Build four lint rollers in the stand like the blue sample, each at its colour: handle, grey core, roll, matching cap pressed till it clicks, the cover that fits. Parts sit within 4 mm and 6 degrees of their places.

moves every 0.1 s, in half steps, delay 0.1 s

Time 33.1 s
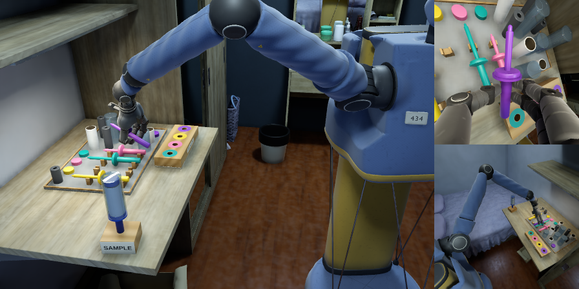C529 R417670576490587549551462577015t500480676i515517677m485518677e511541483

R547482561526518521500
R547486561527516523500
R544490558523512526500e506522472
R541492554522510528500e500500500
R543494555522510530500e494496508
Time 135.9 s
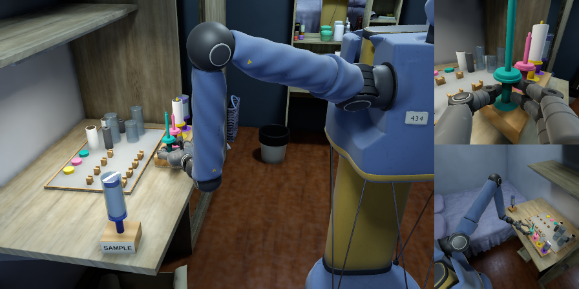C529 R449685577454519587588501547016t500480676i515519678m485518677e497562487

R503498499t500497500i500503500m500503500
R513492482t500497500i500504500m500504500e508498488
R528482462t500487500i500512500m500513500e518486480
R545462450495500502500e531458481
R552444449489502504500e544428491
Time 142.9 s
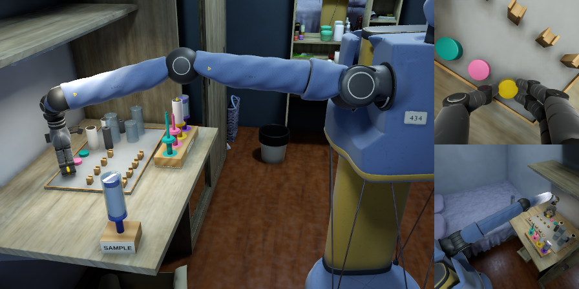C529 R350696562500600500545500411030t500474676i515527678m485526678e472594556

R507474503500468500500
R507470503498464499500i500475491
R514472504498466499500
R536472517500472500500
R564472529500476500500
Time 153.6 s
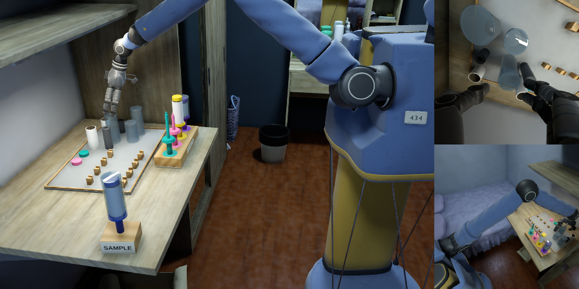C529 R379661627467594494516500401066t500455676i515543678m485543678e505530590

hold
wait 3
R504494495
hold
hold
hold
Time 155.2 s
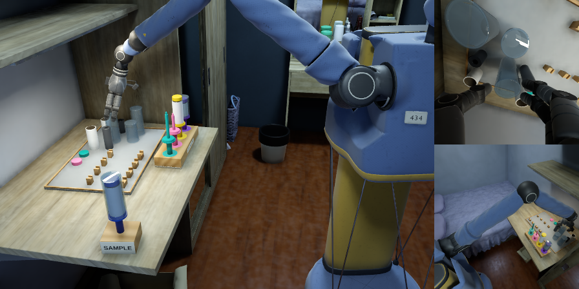C529 R379670627466594494515499401056t500460676i515539678m485538678e503533591

Rt500505500i500495500m500495500
Rt500505500i500495500m500495500
Rt500499500i500495500m500501500
Rt500502499i500498499m500498499
R503494499t500506499i500497499m500496499
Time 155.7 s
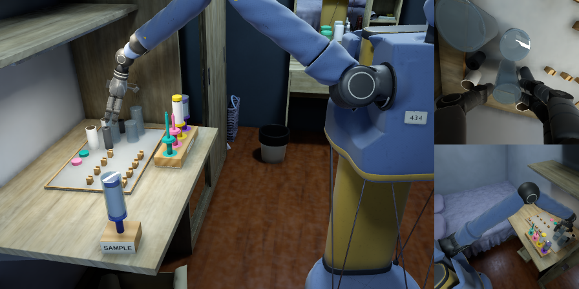C529 R380671626466594494516500401049t500463677i515534679m485535678e503534591

R503474497502502505500e497496488
R505448498504504511500t500506499
R513418501506506516500
R521400503506510516500i500496499
R532396508502516510500e541446477
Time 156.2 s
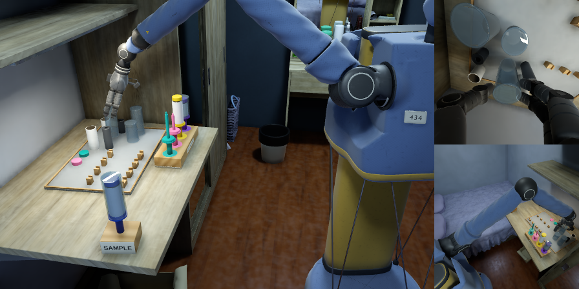C529 R381658627458591499512504401048t500464677i515534678m485535678e511521586

R542402509499518502500e542450480
R552410506498518499500e548450482
R560414503497518501500e552448478
R564426499498516499500e537458453
R563436496497514497500e513472420
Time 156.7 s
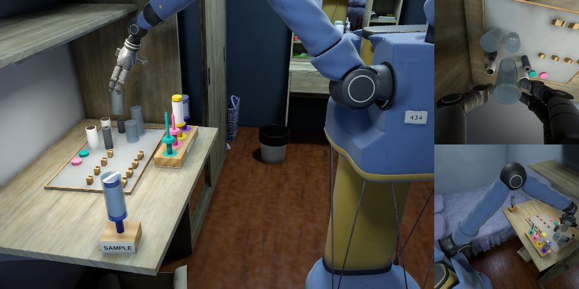C529 R392636629455589505496504400047t500464677i515534678m485535678e524507580

R564444494498516495500e497484397
R570446491497518492500e493490387
R580446489495520491500e492498388
R589444488495520491500e494504389
R594446488495520491500e494510394
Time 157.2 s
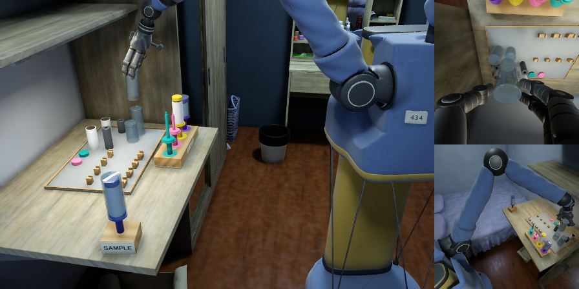C529 R413619627461592510478501402047t500464677i515534678m485535678e530499545

R594450486496520489500e493514404
R596460483495522491500e494518409
R598482479496524494500e493524406
R594502477497526497500e489532409
R571512480499522497500e477540426
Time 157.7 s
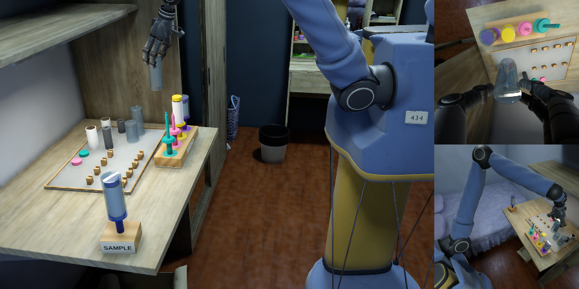C529 R439610622468594515458500409047t500464677i515534678m485535678e531503517

R545514488499514497500e468542446
R526510497499508497500e467536467
R515506500498504499500e473528483
R508500502498502499500
hold
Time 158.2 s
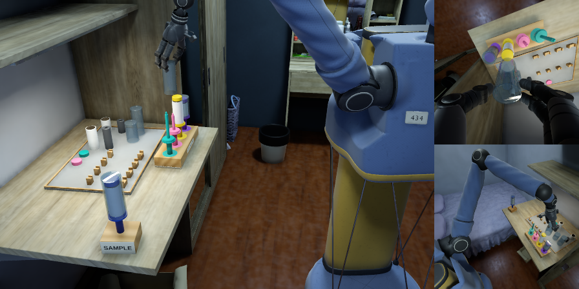C529 R448613619470594518449500414047t500464677i515534678m485535678e526510507

hold
hold
hold
hold
R503500503
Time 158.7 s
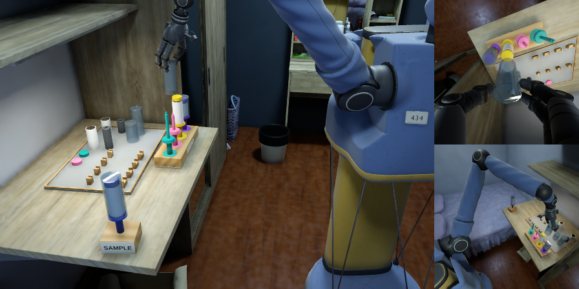C529 R448612619471594517449500414047t500464677i515534678m485535678e526510507

R504500506
hold
hold
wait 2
R501498503
hold
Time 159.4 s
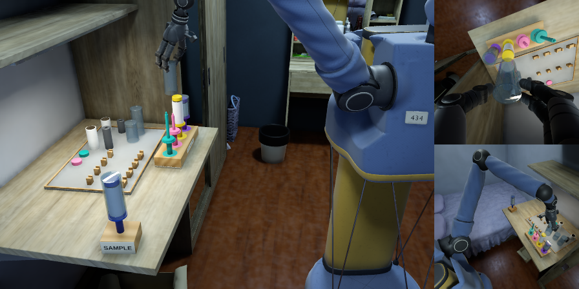C529 R448613619471594517449500414047t500464677i515534678m485535678e526510508

hold
hold
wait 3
R519502491e483524479
R534508483e474540461
R532520484499500497500e474536470
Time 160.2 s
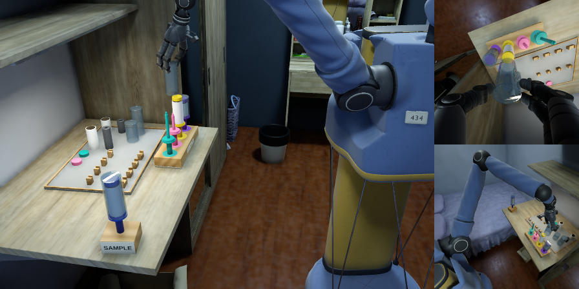C529 R451614618471594517449500414047t500464677i515534678m485535678e525512506

R520532490e479524488
R510542498e477522498
R505552503e471526502
R503572503e463534505
R503588503e457540507
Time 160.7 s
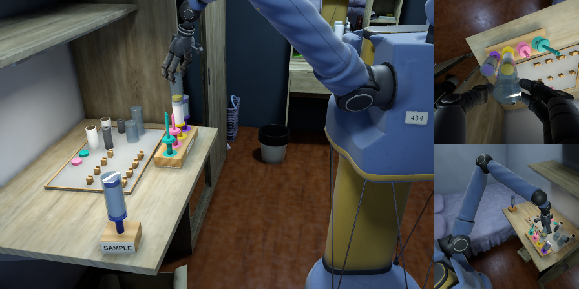C529 R454628616472595517449500414047t500464677i515534678m485535678e518520502

R503586503e457540507
R504570502e464534506
R504548502
R504526502
R504510500
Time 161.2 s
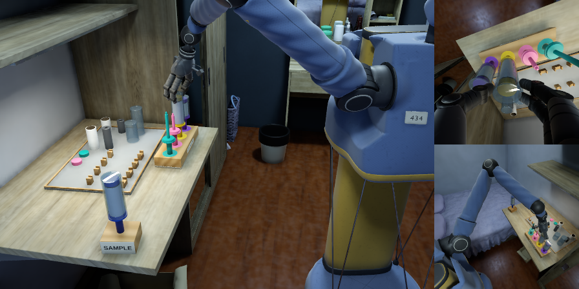C529 R454645616472595517449500414047t500464677i515534678m485535678e511527503

hold
R502498501
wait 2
Rt500504499i500498500m500497500
R500496504t500501500i500499500m500499500
R487486509t500499500i500501500m500501500
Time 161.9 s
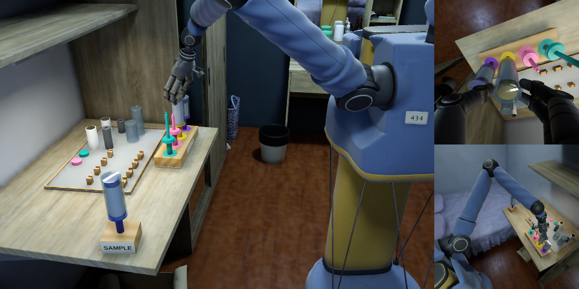C529 R454646616472594517449500414048t500464677i515534678m485535678e510527503

R470478517t500498500i500502500m500502500
R442484530500498500500t500497500i500504500m500504500e473512540
R421498543498496499500t500496500i500504500m500504500e456522561
R410512547496494498500i500504500e450528576
R410520547496494498500e452530581
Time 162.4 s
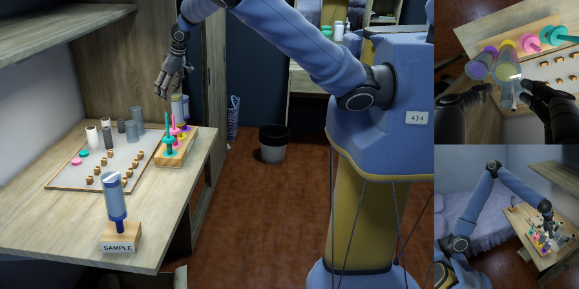C529 R439644623473595515450500413056t500460677i515538678m485539678e503530516

R412520547496496498500e453534582
R413522546498496499500e455538583
R414524544498494499500e457542584
R417524541498494499500e459544585
R431522534497496501500e466540573
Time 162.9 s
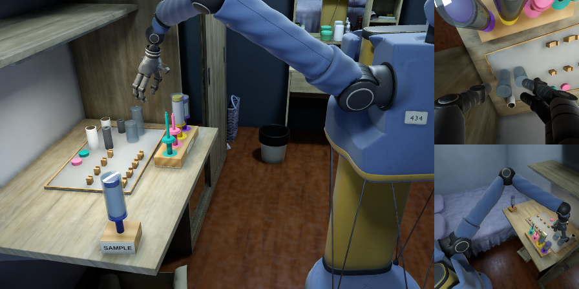C529 R415651635476596511455499411058t500459677i515540678m485540678e493538538

R448518527497496501500
R457514522e482524558
R455516521500498504500e494508566
R444524527500498509500e501502580
R435532532500496515500e500508586
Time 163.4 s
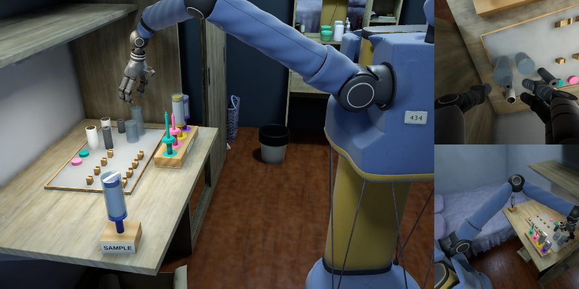C529 R399657643475596508457496410058t500459677i515540678m485540678e491541557

R436546530501496522500e503510585
R442556526501496527500e500516577
R459546516501496512500e492530565
R477532507499496488500e490538564
R490524498497496474500e491544571
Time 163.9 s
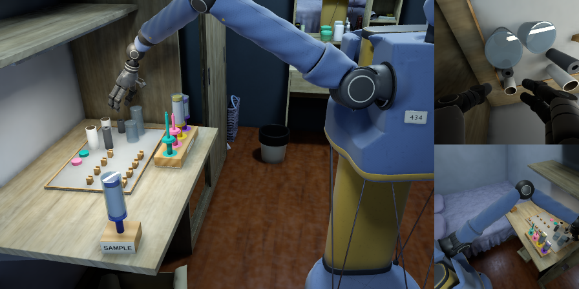C529 R384670650464593506462491408058t500459677i515540678m485540678e492544577

R493520497496496470500e492550575
R495518497497496468500e490560575
R495516497497496468500e487570567
R498512495497498474500e483570552
R500508496498498481500e486560535
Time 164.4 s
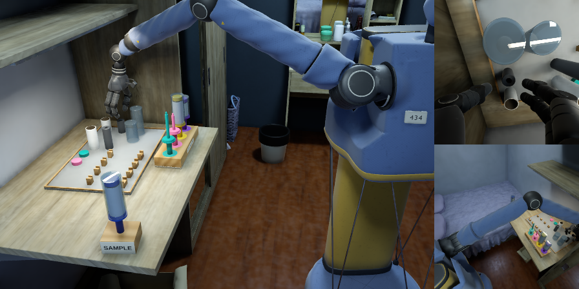C529 R382676650492600501464498407058t500459677i515540678m485540678e491556595

R502502496501498489500
R504498495501500494500
R503496497
hold
hold
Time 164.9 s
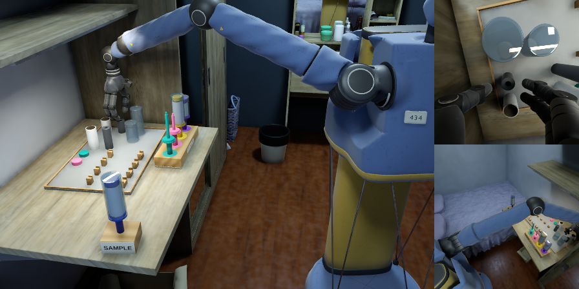C529 R382677650500600500464500407058t500459677i515540678m485540678e490559597

hold
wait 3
R504494495
hold
hold
hold
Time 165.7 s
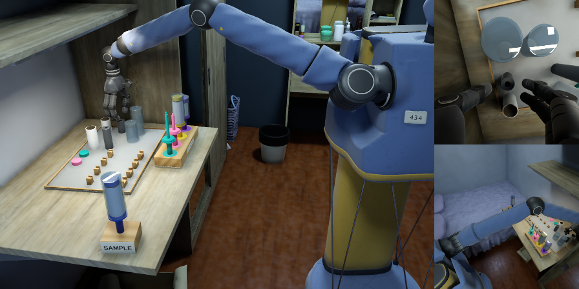C529 R382677649500600500464500407058t500459677i515540678m485540678e490559596

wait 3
Rt500505500i500495500m500495500
hold
Rt500505500i500495500m500495500e497516512
R503500497t500506500i500495500m500495500
R504518495t500506500i500495500m500495500
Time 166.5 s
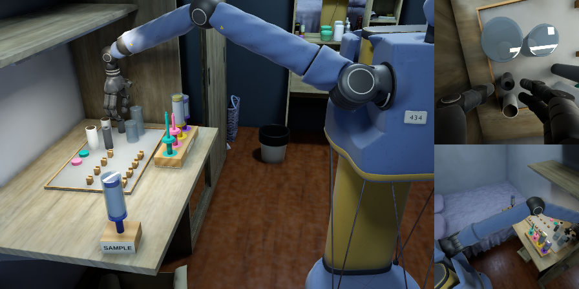C529 R382677649500600500464500407049t500464677i515535678m485535678e490559597

R503538497t500506500i500495500m500495500
R503542497t500506500i500495500m500495500
R503532499t500506500i500495500m500495500
R503516497t500506500i500495500m500495500
Rt500506500i500495500m500495500
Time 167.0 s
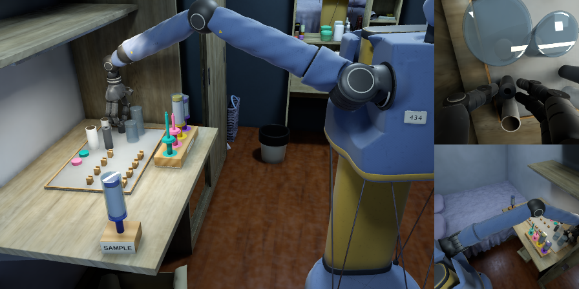C529 R382687649500600500464500407032t500473677i515528678m485527678e489563598

Rt500506500i500495500m500495500
Rt500501500i500495500m500499500
Rt500503499i500498499m500497499
R503496499499498502500t500508497i500495498m500493498
R503490499501496507500t500514495i500492497m500490497
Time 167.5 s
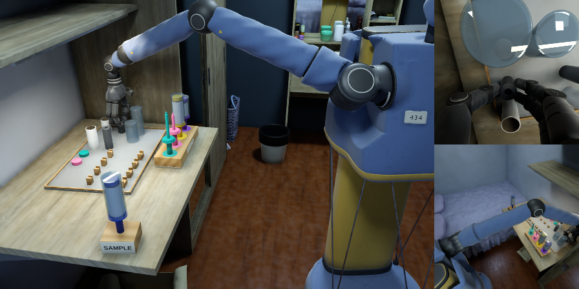C529 R382687649500600500464500407026t500476677i515524678m485525678e489563598

R505484498502492514500t500511496i500493498m500492498
R509476495503486521500m500492497
R510466493505482527500t500511496i500492497m500491497
R512450484506482525500m500490497
R513436471506480520500t500512495i500491497
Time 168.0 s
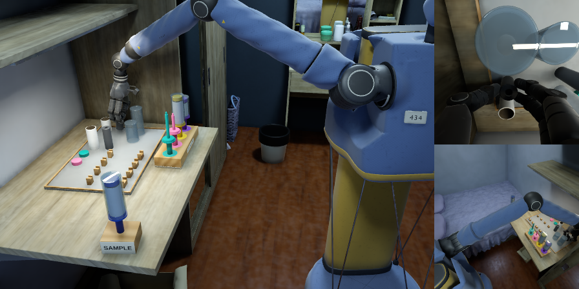C529 R383680648480598503477498403024t500478677i515524678m485525678e493548590

R519428463507480519500t500510496i500493498m500491497
R529426456507480519500
R540426452508480517500t500511496i500492498m500490497
R551428447506480516500t500513496i500491498m500489497
R558434445505480509500
